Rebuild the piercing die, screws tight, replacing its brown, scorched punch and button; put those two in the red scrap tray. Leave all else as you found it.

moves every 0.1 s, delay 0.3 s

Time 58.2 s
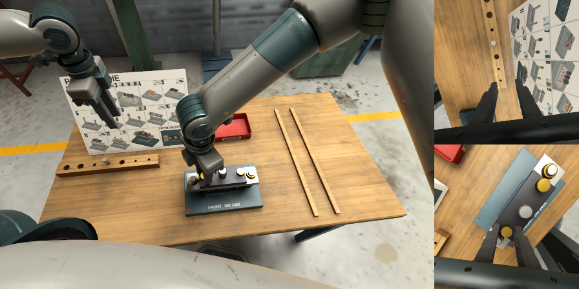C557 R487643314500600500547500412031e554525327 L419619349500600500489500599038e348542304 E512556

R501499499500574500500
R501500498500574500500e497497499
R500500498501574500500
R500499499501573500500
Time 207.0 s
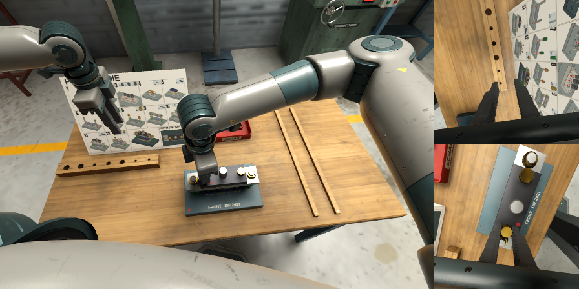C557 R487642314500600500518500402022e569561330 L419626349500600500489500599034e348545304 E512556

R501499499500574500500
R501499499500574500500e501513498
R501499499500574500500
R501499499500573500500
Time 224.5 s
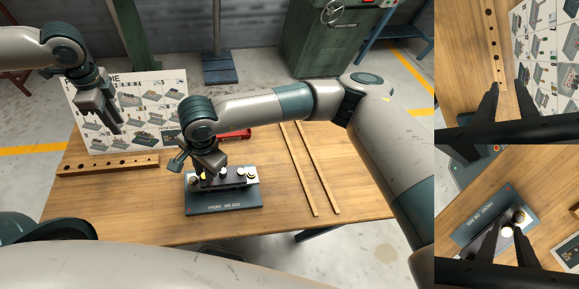C557 R487643313500600500422500562032e571577327 L419626349500600500489500599034e348544304 E512556

R501499498500427500500
R500498499500427501500
R500499498500426501500
R501498499500426501500
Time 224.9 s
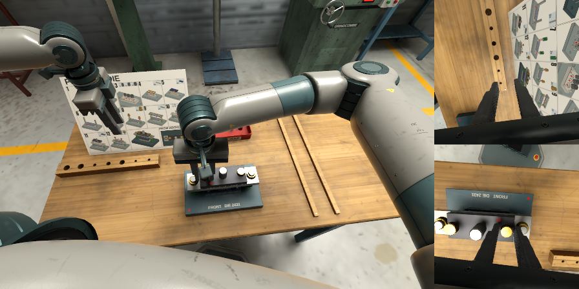C557 R487643313500600500401500487032e570571328 L419626349500600500489500599034e348544304 E512556

R501499498500426500500
R501499499500427500500
R501499499500427500500e498484502
R501499499500427500500
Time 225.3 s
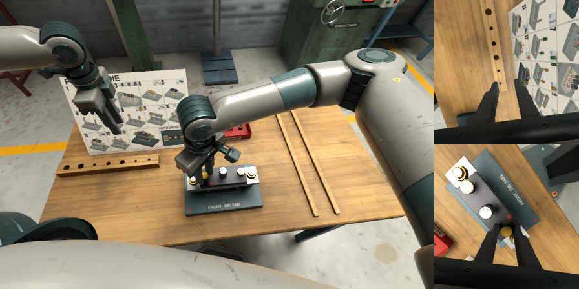C557 R487643313500600500443500418032e570565329 L419626349500600500489500599034e348544304 E512556

R501499499500426500500
R501499498500426500500
R501499499500426500500
R501499499500427500500
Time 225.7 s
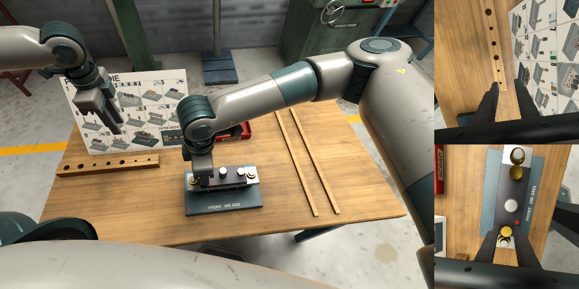C557 R487643313500600500522500402032e569560330 L419626349500600500489500599034e348544304 E512556

R501499499500427500500e498486501
R500499499500427500500
R501499499500426500500
R501499498500426500500
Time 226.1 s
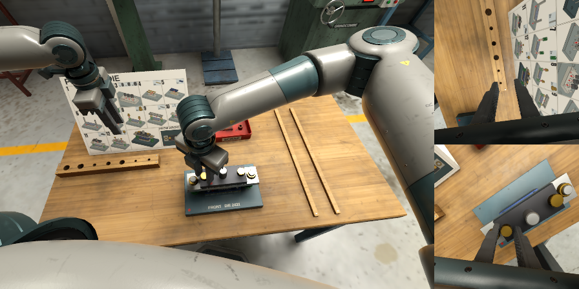C557 R487643313500600500587500450032e568557330 L419626349500600500489500599034e348544304 E512556

R501499498500426500500
R501499498500426500500
R501499499500427500500
R500499499500431500500
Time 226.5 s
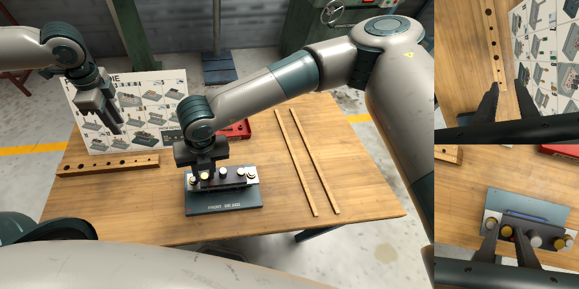C557 R487643313500600500595500530032e567553330 L419626349500600500489500599034e348544304 E512556

R500499499500450500500
R501499499500472500500
R501499499500489500500
hold
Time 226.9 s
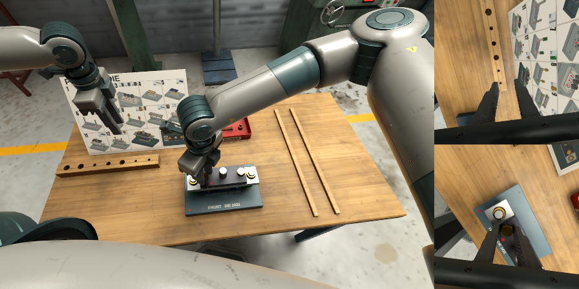C557 R487643313500600500543500590032e566550330 L419626349500600500489500599034e348544304 E512556

hold
hold
R501499498500500500468
hold
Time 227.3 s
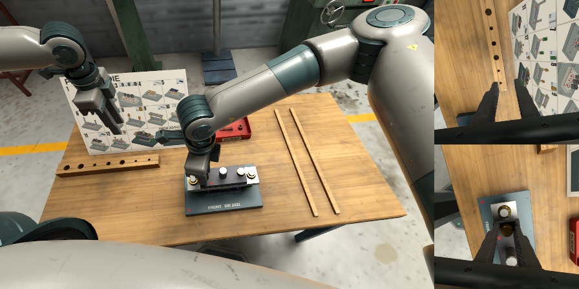C557 R487643313500600500519500598032e566549330 L419626349500600500489500599034e348544304 E512556

R501499498
hold
R501499498500513500500
R501499498500535500500e500501500
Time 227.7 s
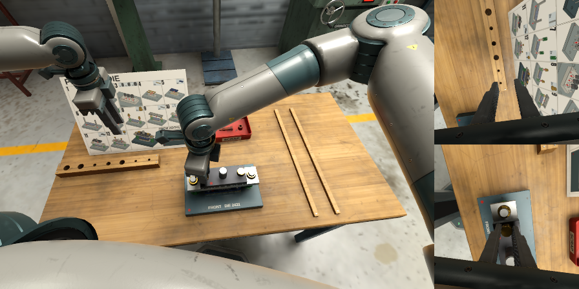C557 R487643313500600500519500598022e566549330 L419626349500600500489500599034e348544304 E512556

R501499498500555500500
R501499498500567500500
R501499498500572500500
R501499498500573500500
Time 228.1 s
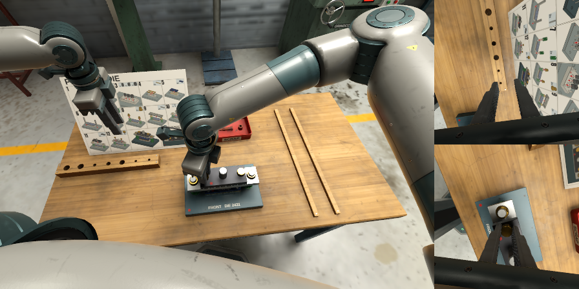C557 R487643313500600500539500592022e566550330 L419626349500600500489500599034e348544304 E512556

R501499498500574500500
R501499498500573500500
R501499498500574500500
R501499498500574500500e503509500
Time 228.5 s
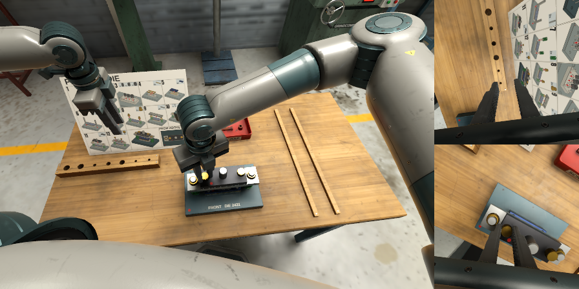C557 R487643313500600500593500537022e567552330 L419626349500600500489500599034e348544304 E512556

R501499498500574500500
R501499498500573500500
R501499498500573500500
R501499498500574500500
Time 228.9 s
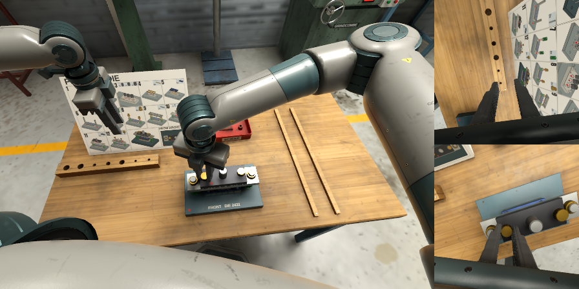C557 R487642313500600500590500456022e568555330 L419626349500600500489500599034e348544304 E512556

R501499498500574500500
R501499498500574500500
R501499498500574500500
R501499498500574500500
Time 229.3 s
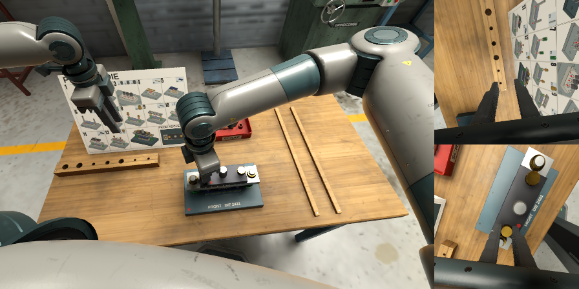C557 R487641313500600500528500404022e569557330 L419624349500600500489500599034e348544303 E512556

R501499498500574500500
R501499498500573500500
R501499498500573500500
R500499498500574500500
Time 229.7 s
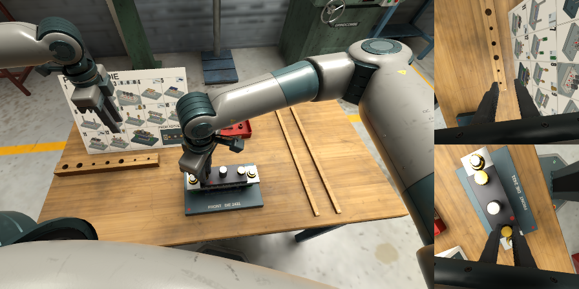C557 R487641313500600500448500415022e569562329 L419624349500600500489500599034e348544303 E512556

R500499499500575500500
R500499499500575500500
R501499499500575500500
R501500499500575500500
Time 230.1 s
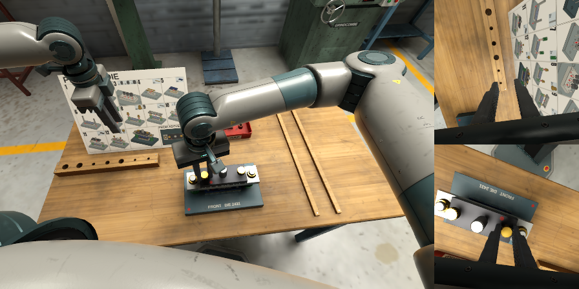C557 R487641313500600500402500479023e570567329 L419624349500600500489500599034e348544304 E512556

R501500499501563500500
R501500499500541500500
hold
hold
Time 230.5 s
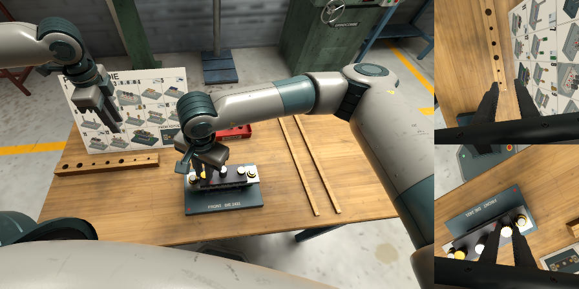C557 R487641313500600500418500558023e571573328 L419624349500600500489500599034e348544304 E512556

hold
hold
R501500499500501500510
hold
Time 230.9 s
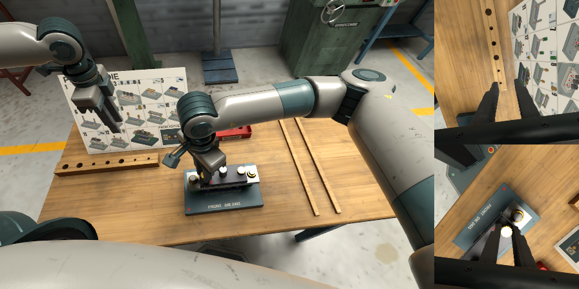C557 R487641313500600500435500576023e571576327 L419624349500600500489500599034e348544304 E512556

hold
hold
R501497498501499500500
R501487498501492500500
R502475498501484500500
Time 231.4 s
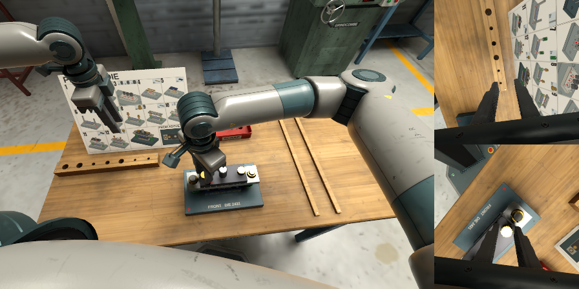C557 R487641313500600500436500576033e571576327 L419624349500600500489500599034e348544304 E512556

R506468499500478500500
R515468501500475500503
R531477503500474500500
R548487505500474500500
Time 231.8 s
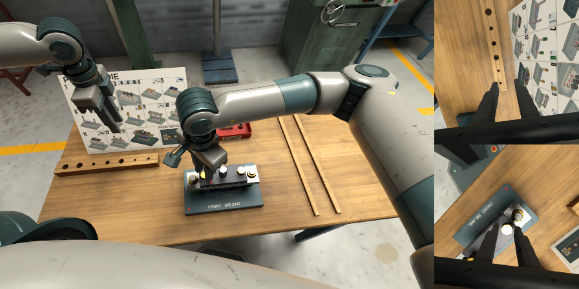C557 R487637313500600500428499570033e571573328 L419624349500600500489500599034e348544304 E512556

R561496505500474500500
R565500506500474500500
R553504504500474500500
R536506502500472499500
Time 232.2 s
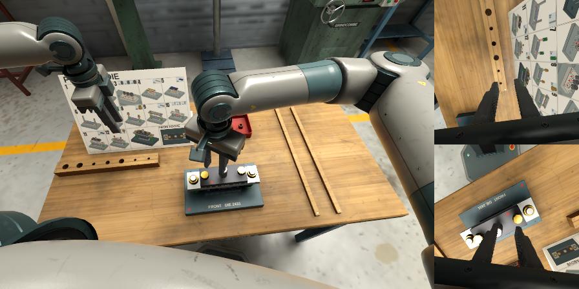C557 R497630315500600500411500546036e579567327 L419624349500600500489500599034e348544304 E512556

R518506500500460499500
R507503500500446499500e507494498
R502501500500434500500e502490500
R501500499500429500500
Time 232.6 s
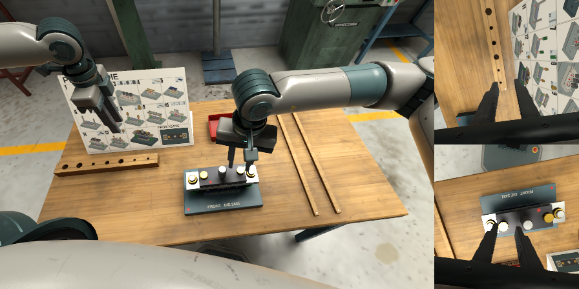C557 R513631316499600500401499517036e597566322 L418624349500600500489500599034e347544304 E512556

R502499499500427500500
R502499498500427500500
R501499498500427500500
R500499498500427500500e500491501
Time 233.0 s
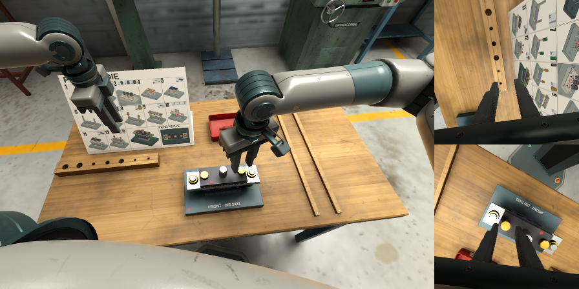C557 R514632317500600500415500448036e599563321 L419624349500600500489500599034e347544303 E512556

R500499499500427500500
R501499499500427500500
R501500499500427500500
R501499499500426501500e500492500
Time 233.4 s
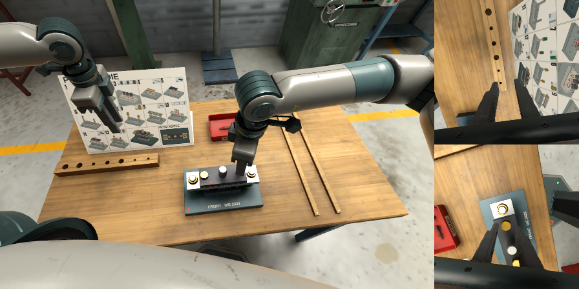C557 R514632316500600500481500402036e599561321 L418625349500600500489500599034e347544304 E512556

R501499499500426501500
R501499499500427500500
R501499499500427500500
R500499498500427500500e498492501
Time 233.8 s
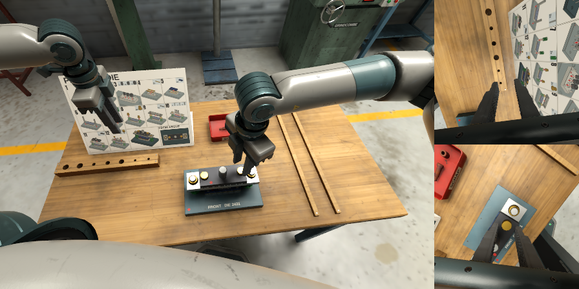C557 R514632316500600500559500419036e599558322 L419625349500600500489500599034e347544304 E512556

R500499498500427500500
R501499498500427500500
R501500499500427500500
R501499499500427500500
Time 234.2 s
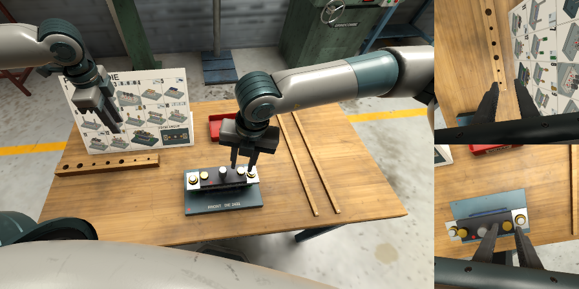C557 R514633317500600500599500489036e599556322 L419625349500600500489500599034e347544304 E512556

R501499499500427500500e499491501 Le501500501
R501499499501430500500
R501499499500449500500
R501499499
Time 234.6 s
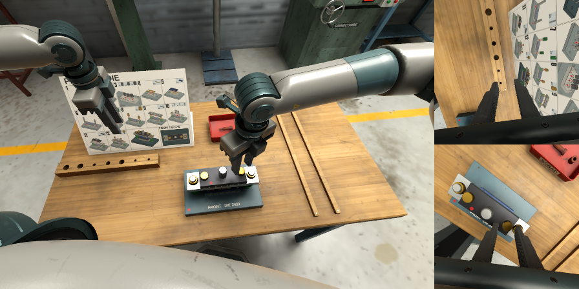C557 R514633317500600500582500557036e598554322 L419626349500600500489500599034e347544304 E512556

hold
hold
hold
hold
